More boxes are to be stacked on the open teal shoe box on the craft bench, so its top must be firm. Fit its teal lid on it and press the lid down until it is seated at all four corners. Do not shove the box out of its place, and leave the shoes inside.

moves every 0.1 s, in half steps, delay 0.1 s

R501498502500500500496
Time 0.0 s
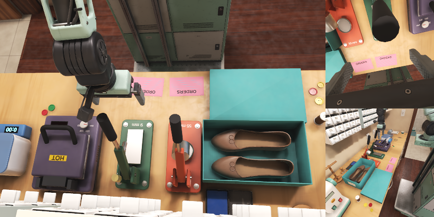C569 R452656312500600500400500506110e451541377

R510502506498496501500
R524510510497492504487
R544520517494484506500
R561530524493476508490
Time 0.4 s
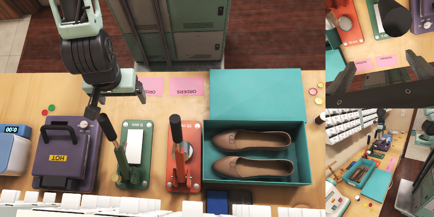C569 R457658314498600498400498500097e453541377

R577536528491470509500
R584542532491466512490
R587544534489466513500
R586542532491466512490
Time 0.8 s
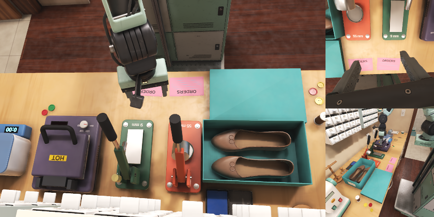C569 R474667320491599490403489477077e465543378

R588542531490466510500
R588542531490466510490
R588540531490466510500
R586542532491466512490
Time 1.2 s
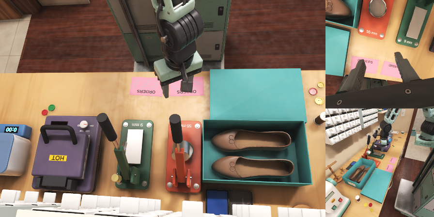C569 R492676327487597480413479455057e482547382

R586542532489466513500
R588542531488466511490
R588542531490466510500
R585540531490466510500
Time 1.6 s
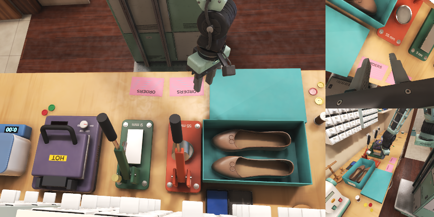C569 R510685333485594469429468437037e501556390

R565530523493474508500
R532514512e519516510
R505502502498498501500e492498486
R498498501e484492479
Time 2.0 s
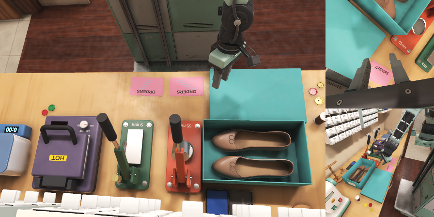C569 R519690336485592465438464431037e509561395

R513504507498496501489e497502490
R545522516494482506500e530526518
R576536527491470509479e560546542
R588540531491466512500e561552544
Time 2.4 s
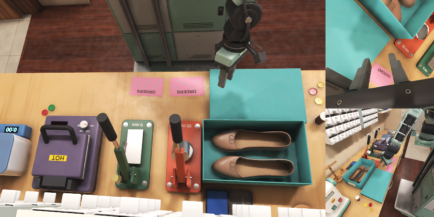C569 R525693339486591461445460426019e509563394

R589540533491466512492e552554536
R589542533490466510500e549556535
R583542527490468510495
R568546520490468510500
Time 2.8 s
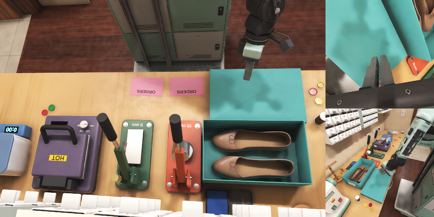C569 R544701345489587451468451419000e521574402

R547548511491472509500
R523546501492476507500
R510544492494480506500
R501538490496484505500
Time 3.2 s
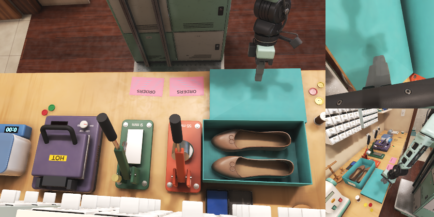C569 R553713346494583444489444418000e530589411

R501528493497488504500
hold
R500502500
hold
